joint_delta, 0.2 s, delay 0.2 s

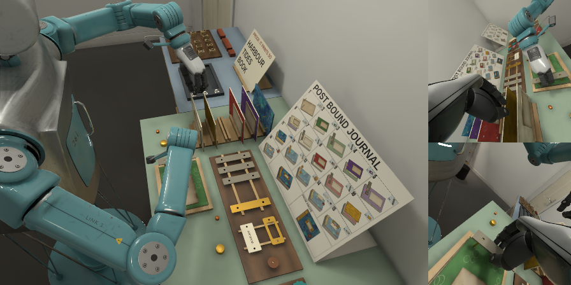R joints 64 35 -67 115 76 -65 -19, 400 -31 62, -1 3 -100, 2 100 3, 20, tips 15 28 124, 21 62 126, 4 64 125. L joints 88 45 -66 113 82 -71 10, 492 111 208, 0 0 -100, -57 82 0, 6, tips 15 -36 125, 21 -57 125, 4 -57 125. Torso joints 258. Base. Camera 368 -622 781, 17 65 -74, 97 -25 1

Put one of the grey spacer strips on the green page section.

R496500498497497503496486t501509498i500493498m500497499 L500500500500500500500501t500500500i500500500m500500500 B500500500
